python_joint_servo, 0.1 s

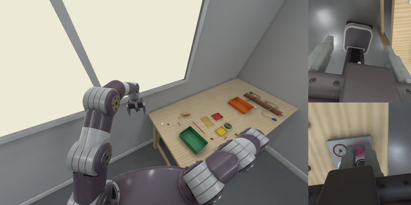R joints 69 78 11 51 0 34 0, 256 -688 41, 3 -8 -100, -93 -37 0, 21. L joints -17 37 5 83 0 55 17, 510 50 323, 0 0 -100, 0 -100 0, 94. Torso joints 868. Base. Camera 23 -13 906, 70 -9 -71, -13 -99 0
right.servo_j([1.199, 1.359, 0.198, 0.892, 0.004, 0.602, -0.008])
right.gripper.move(0.021)
left.servo_j([-0.296, 0.639, 0.095, 1.444, 0.001, 0.965, 0.296])
left.gripper.move(0.094)
torso.move(0.868)
base.move(0.000, 0.000, 0.000)

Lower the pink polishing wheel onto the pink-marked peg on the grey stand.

right.servo_j([1.198, 1.382, 0.194, 0.875, 0.004, 0.599, -0.008])
right.gripper.move(0.015)
